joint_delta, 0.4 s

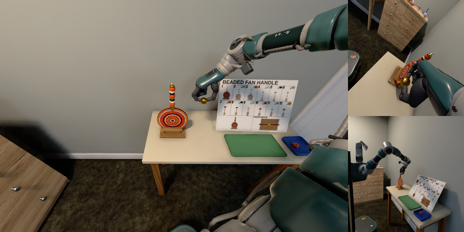R joints -13 136 -8 94 -3 61 93, 461 -337 253, -3 0 -100, 41 91 -1, 11, tips 17 29 107, 17 64 108, 7 45 63, -10 42 56, -22 42 51. Torso joints 527. Base. Head -25 42. Camera 128 -40 555, 67 -31 -67, -42 -91 0

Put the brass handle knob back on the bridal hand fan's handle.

R398492679380451661469489t500505498i501493497m500500500r500500501l501500500 B500500500 E501500
